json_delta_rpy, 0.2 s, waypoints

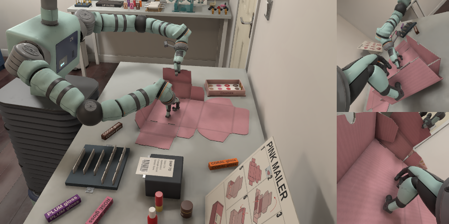R 588 -15 1, 1 0 -100, 40 92 1, 29, tips 10 11 91, 13 69 91, 5 37 62. L 577 137 119, 2 -17 -98, -12 98 -17, 29, tips 13 -11 91, 13 -67 91, 5 -37 62. Base. Camera 771 -1044 726, -16 81 -56, 98 20 1

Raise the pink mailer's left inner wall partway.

{"right": {"position": {"x": 0.3, "y": -2.1, "z": -14.8}, "rotation": {"roll": -0.5, "pitch": 0.6, "yaw": -0.3}, "grip": 0.31, "thumb": {"thumb_x": 4.5, "thumb_y": 3.0, "thumb_z": 1.0}, "index": {"index_x": -1.0, "index_y": -2.9, "index_z": 2.0}, "middle": {"middle_x": 0.0, "middle_y": 0.0, "middle_z": 0.8}}, "left": {"position": {"x": -0.2, "y": -40.3, "z": -0.7}, "rotation": {"roll": -0.1, "pitch": 0.1, "yaw": 0.0}, "grip": 0.35, "thumb": {"thumb_x": -0.3, "thumb_y": 0.0, "thumb_z": -0.4}, "index": {"index_x": -0.1, "index_y": -0.1, "index_z": 0.0}, "middle": {"middle_x": 0.0, "middle_y": -0.1, "middle_z": 0.0}}, "base": {"forward": 0.0, "left": -0.1, "turn_left": 0.0}}
